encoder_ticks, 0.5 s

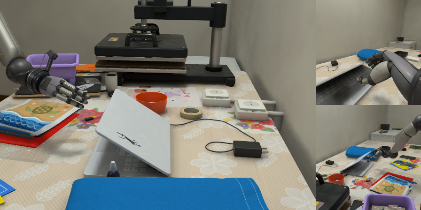R joints 156 16 -53 121 15 44 57, 368 -593 142, 73 -46 -51, -34 -89 31, 45, tips 13 9 105, 17 66 105, 4 66 105, -10 66 102. Torso joints 577. Camera 5 -1340 430, 59 72 -35, 78 -63 2
3824,2233,1447,3426,2221,2551,2695,45,13,9,105,17,66,105,4,66,105,-10,66,102,577

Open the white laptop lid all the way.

3686,2256,1350,3372,1939,2756,2604,40,12,13,104,17,66,105,4,66,105,-10,66,102,577
